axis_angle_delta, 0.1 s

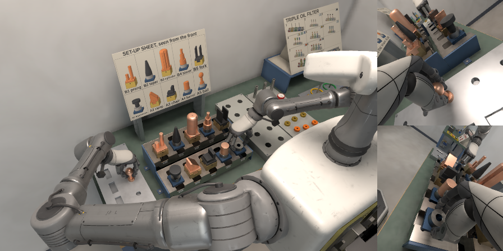R 476 -160 67, -3 0 -100, 19 98 0, 38, tips 14 24 134, 26 78 135, 6 78 135, -11 47 60. L 595 303 40, 0 -1 -100, 0 100 -1, 11, tips 16 -36 134, 26 -63 136, 7 -63 135, -11 -44 71. Base. Camera -81 415 975, 61 -35 -71, -50 -86 0

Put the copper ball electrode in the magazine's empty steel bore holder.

right position: 0.0 0.0 0.8; gripper: 5.6; thumb: -0.2 -1.0 0.0; index: 0.0 1.1 0.0; middle: 0.0 1.0 0.0; ring: 0.0 -0.1 0.6
left position: 0.0 0.0 0.0; gripper: 0.0; thumb: 0.1 -0.8 -0.3; index: -0.1 0.4 -0.2; middle: 0.0 0.4 -0.2; ring: 0.0 0.0 -0.3
base: 0.0 0.0 0.0
